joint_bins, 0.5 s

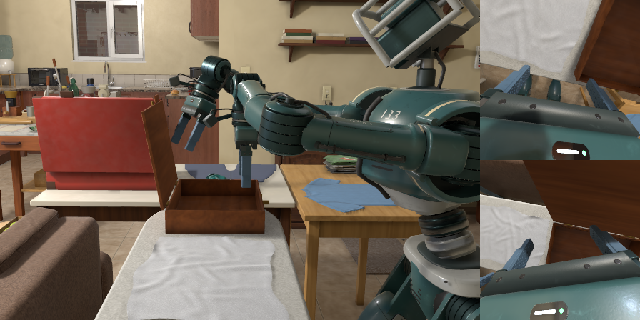R joints 87 45 -62 94 -102 92 -156, 562 -211 1108, 41 17 -89, 37 -93 0, 110. L joints 97 0 -81 83 -84 100 -96, 408 -82 1050, 0 0 -100, 0 -100 0, 110. Torso joints 389. Base. Camera 473 1040 1319, -5 -98 -20, -100 4 1

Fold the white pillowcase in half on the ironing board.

122 109 118 129 110 121 157 157 123 146 123 158 119 121 134 159 128 128 128 128
